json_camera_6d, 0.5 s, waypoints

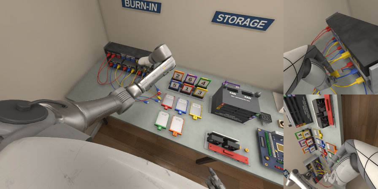R 275 306 453, -43 -87 23, 22 14 96, 9, tips 16 33 135, 16 68 135, 7 47 80, -11 44 71. L 19 -172 838, 3 47 88, 94 29 -19, 1, tips 17 -39 134, 18 -63 135, 7 -49 67, -11 -47 60. Base. Head 22 55. Camera 746, 0 -57 -82
{"right": {"position": [0.275, 0.306, 0.453], "rotation": [0.876, -0.463, -0.131, 0.220, 0.143, 0.965], "gripper": 0.009, "thumb": [0.016, 0.033, 0.135], "index": [0.016, 0.068, 0.135], "middle": [0.007, 0.047, 0.080], "ring": [-0.011, 0.044, 0.071]}, "left": {"position": [0.019, -0.172, 0.838], "rotation": [0.345, -0.832, 0.435, 0.938, 0.290, -0.190], "gripper": 0.001, "thumb": [0.017, -0.039, 0.134], "index": [0.018, -0.063, 0.135], "middle": [0.007, -0.049, 0.067], "ring": [-0.011, -0.047, 0.060]}, "base": [0.000, 0.000, 0.000], "head": [0.385, 0.959]}

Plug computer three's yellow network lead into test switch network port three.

{"right": {"position": [0.275, 0.307, 0.452], "rotation": [0.876, -0.464, -0.132, 0.221, 0.143, 0.965], "gripper": 0.009, "thumb": [0.015, 0.032, 0.134], "index": [0.016, 0.068, 0.135], "middle": [0.007, 0.047, 0.080], "ring": [-0.011, 0.044, 0.071]}, "left": {"position": [0.033, -0.200, 0.857], "rotation": [0.343, -0.838, 0.424, 0.938, 0.285, -0.196], "gripper": 0.000, "thumb": [0.021, -0.075, 0.115], "index": [0.024, -0.029, 0.116], "middle": [0.007, -0.048, 0.068], "ring": [-0.011, -0.047, 0.060]}, "base": [0.000, 0.000, 0.001], "head": [0.384, 0.959]}
